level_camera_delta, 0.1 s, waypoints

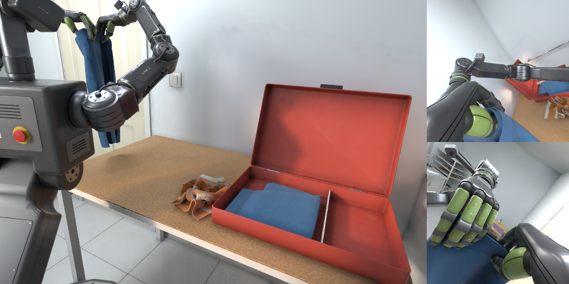R -482 -44 1153, -41 91 4, -88 -41 26, 0, tips 17 46 121, 22 62 126, 4 58 125, -12 54 122, -28 56 109. L -491 -48 1049, 50 86 -5, -86 50 -5, 0, tips 14 -47 121, 21 -59 126, 4 -57 125, -13 -52 122, -27 -54 109. Base. Camera 501, 1 33 95, 100 -4 0

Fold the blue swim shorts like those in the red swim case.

R501499499500500500500t501518491i498482493m501494497r500500500l500500500 L500499499500500500500t504480490i499518493m501508497r500500500l499500500 B466417452
